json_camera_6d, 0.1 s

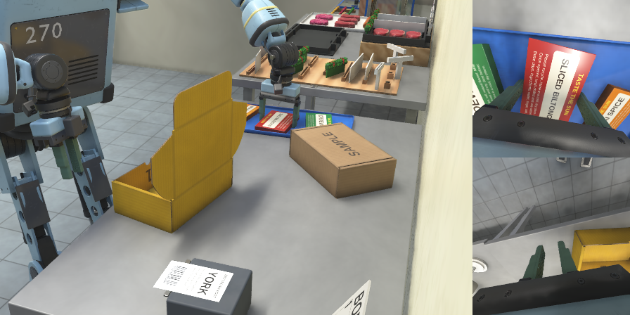R -341 26 1137, 16 93 33, 36 -37 86, 26. L 131 -116 1708, -4 89 46, -92 -21 34, 96. Base. Camera 659, 2 -90 -44
{"right": {"position": [-0.341, 0.026, 1.137], "rotation": [-0.921, 0.018, 0.390, 0.356, -0.370, 0.858], "gripper": 0.026}, "left": {"position": [0.131, -0.116, 1.708], "rotation": [-0.398, 0.406, -0.823, -0.917, -0.212, 0.338], "gripper": 0.096}, "base": [0.000, 0.000, 0.000]}

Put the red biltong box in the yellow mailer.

{"right": {"position": [-0.341, 0.026, 1.137], "rotation": [-0.921, 0.018, 0.390, 0.356, -0.370, 0.858], "gripper": 0.026}, "left": {"position": [0.131, -0.126, 1.704], "rotation": [-0.398, 0.406, -0.823, -0.917, -0.213, 0.339], "gripper": 0.094}, "base": [0.000, 0.000, -0.001]}
